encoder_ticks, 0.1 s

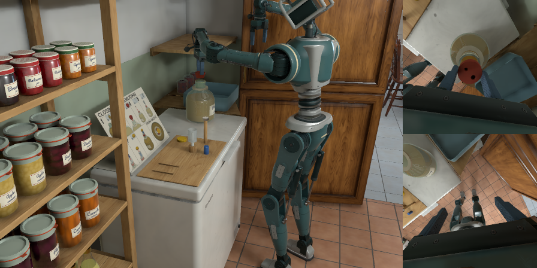R joints 124 33 -91 98 -59 103 -112, 399 -121 444, 0 0 -100, 0 -100 0, 110. L joints 95 24 -84 61 90 -100 97, 586 169 291, -1 0 -100, 85 -52 -1, 53. Torso joints 499. Base. Camera -842 1729 817, 62 -68 -40, -74 -67 0
3459,2428,1010,3163,1378,3218,773,110,3125,2316,1097,2743,3071,915,3146,53,499,0,0,2048

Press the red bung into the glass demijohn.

3459,2428,1010,3163,1378,3218,773,110,3118,2319,1096,2750,3068,921,3160,48,499,0,0,2048
